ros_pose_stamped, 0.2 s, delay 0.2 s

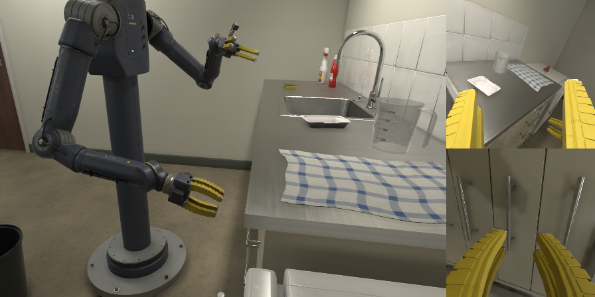R 546 -438 105, 95 4 -32, 32 -6 95, 43. L 553 70 555, 68 -73 -7, -65 -65 40, 110. Camera 699 -1206 586, -17 92 -35, 98 19 2
right_pose: {position: {x: 0.5463, y: -0.4384, z: 0.1046}, orientation: {x: 0.583, y: 0.565, z: 0.434, w: 0.390}}
right_gripper: {position: 0.0431}
left_pose: {position: {x: 0.5531, y: 0.0704, z: 0.5545}, orientation: {x: 0.716, y: -0.149, z: 0.557, w: 0.393}}
left_gripper: {position: 0.1101}

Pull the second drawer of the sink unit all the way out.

right_pose: {position: {x: 0.5790, y: -0.4347, z: 0.0620}, orientation: {x: 0.569, y: 0.588, z: 0.414, w: 0.398}}
right_gripper: {position: 0.0419}
left_pose: {position: {x: 0.5531, y: 0.0703, z: 0.5545}, orientation: {x: 0.716, y: -0.149, z: 0.557, w: 0.394}}
